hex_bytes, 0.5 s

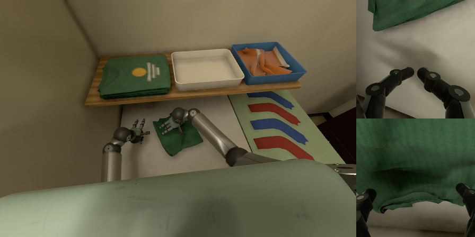R -24 774 416, -12 96 25, -90 0 -44, 120, tips 0 -70 145, 23 103 129, 0 68 146, -23 102 129. L -238 756 326, 11 92 38, 9 37 -92, 4, tips 0 12 145, 23 -102 130, 0 -10 147, -23 -103 129. Base. Head -6 59. Camera 1604, 0 85 52, 100 0 0

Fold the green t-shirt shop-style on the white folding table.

8088047F67FF8048000CB8008008008008008008008008008008008008028097F6803801800F7B8008008008008008008008008008008008008D07FF800800800
